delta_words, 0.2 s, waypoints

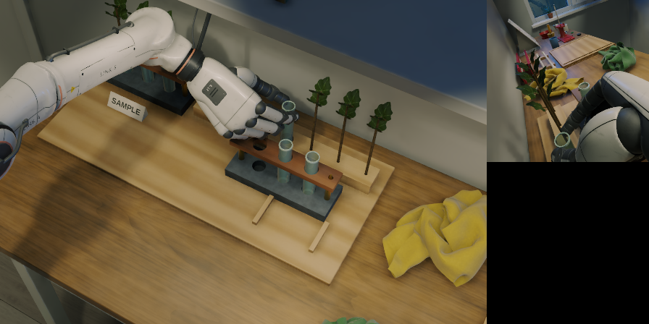R 79 1059 888, 71 63 29, 37 1 -93, 9, tips 21 44 177, 22 86 179, 9 62 105, -14 57 94, -30 55 84. Camera 1194, 0 81 58, 100 0 0

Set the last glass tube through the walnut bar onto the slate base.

R right 0 close 9t501510497i501491497m500499495r500500496l501501496
